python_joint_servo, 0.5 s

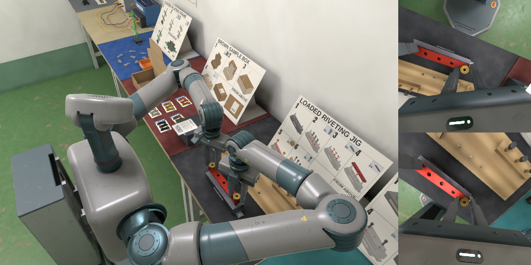R joints 104 31 -95 132 -80 84 71, 421 -95 909, -1 0 -100, 48 -88 0, 34. L joints 94 28 -83 131 98 -95 -48, 422 77 913, 0 0 -100, -48 88 0, 34. Torso joints 595. Base. Camera 28 -600 1804, 33 66 -68, 87 -49 -4
right.servo_j([1.811, 0.538, -1.654, 2.301, -1.388, 1.462, 1.243])
right.gripper.move(0.034)
left.servo_j([1.642, 0.486, -1.446, 2.282, 1.714, -1.651, -0.840])
left.gripper.move(0.034)
torso.move(0.595)
base.move(0.000, 0.000, 0.000)

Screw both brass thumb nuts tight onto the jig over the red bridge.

right.servo_j([1.751, 0.537, -1.583, 2.304, -1.405, 1.527, 0.023])
left.servo_j([1.697, 0.489, -1.515, 2.279, 1.726, -1.589, 0.390])
